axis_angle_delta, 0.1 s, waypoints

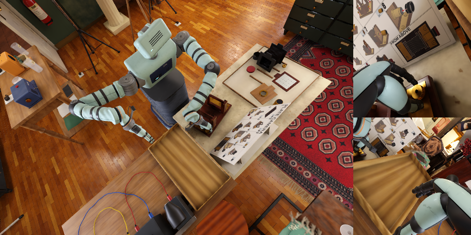R 458 -342 254, 0 0 -100, 99 17 0, 81, tips 13 -10 103, 18 89 104, 3 90 105. L 608 -40 44, 0 0 -100, -85 -53 0, 15, tips 8 -21 104, 17 -60 106, 6 -37 60. Base. Camera 872 -261 1037, -43 12 -89, 63 75 -20

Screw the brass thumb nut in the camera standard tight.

right position: 0.0 0.0 0.1; rotation: -0.58 0.45 -0.69 0.2
left position: 0.1 0.0 0.1; rotation: -0.14 -0.10 0.98 0.5; gripper: 0.9; thumb: 0.5 -0.4 0.0; index: -0.5 0.4 -0.1; middle: -0.1 0.1 0.3
base: 0.0 -0.1 0.0
